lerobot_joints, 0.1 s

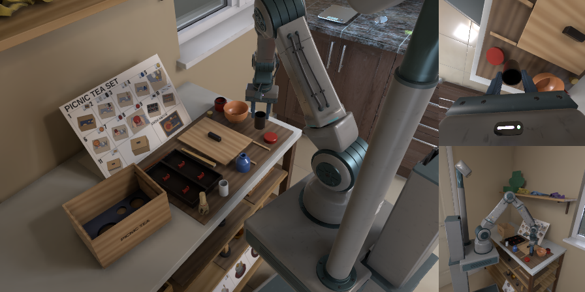R joints -5 34 -31 116 29 36 4, 488 -150 102, 2 0 -100, 75 66 1, 41. Torso joints 596. Base. Camera -226 583 892, 59 -44 -68, -62 -78 -3
{"j1.pos": -5.4, "j2.pos": 33.8, "j3.pos": -30.7, "j4.pos": 116.1, "j5.pos": 28.8, "j6.pos": 36.3, "j7.pos": 4.4, "grip.pos": 37, "t1.pos": 596.0, "forward.pos": 0.0, "left.pos": 0.0, "turn_left.pos": 0.0}

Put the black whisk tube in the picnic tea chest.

{"j1.pos": -13.3, "j2.pos": 30.8, "j3.pos": -31.9, "j4.pos": 118.2, "j5.pos": 27.1, "j6.pos": 37.6, "j7.pos": 12.1, "grip.pos": 29, "t1.pos": 596.0, "forward.pos": 0.0, "left.pos": 0.0, "turn_left.pos": 0.0}
